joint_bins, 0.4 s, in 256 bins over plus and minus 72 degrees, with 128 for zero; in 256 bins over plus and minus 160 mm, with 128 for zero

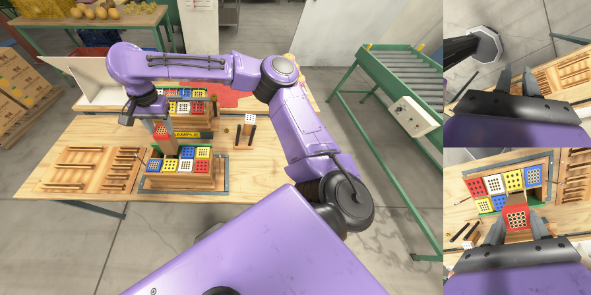R joints 104 22 91 89 -36 -119 140, 492 -28 285, 0 0 -100, 52 85 0, 51. L joints 129 99 84 131 2 -164 41, 309 384 322, 0 0 -100, 94 35 0, 26. Torso joints 770. Base. Head -31 57. Camera 111 -36 665, 47 -28 -83, -51 -86 0

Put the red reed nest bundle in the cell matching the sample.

126 128 127 129 125 131 127 127 128 128 128 128 128 128 128 70 128 128 128 128 128 128
